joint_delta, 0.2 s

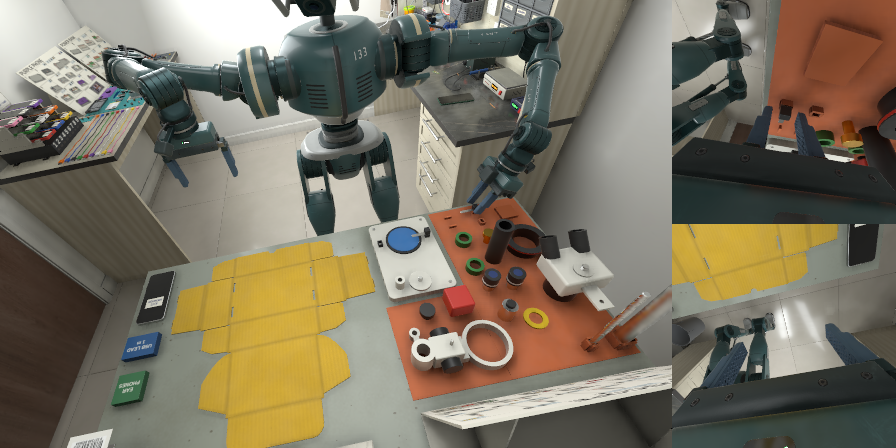R joints 1 109 15 123 -65 92 -144, 320 -358 246, 0 0 -100, 0 -100 0, 110. L joints 96 75 -119 107 -67 56 108, 391 297 28, 0 -47 -88, 100 0 0, 33. Torso joints 403. Base. Camera 960 -92 667, -69 1 -73, 15 98 -14

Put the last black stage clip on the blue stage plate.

L497497499498499496499500 B500500500
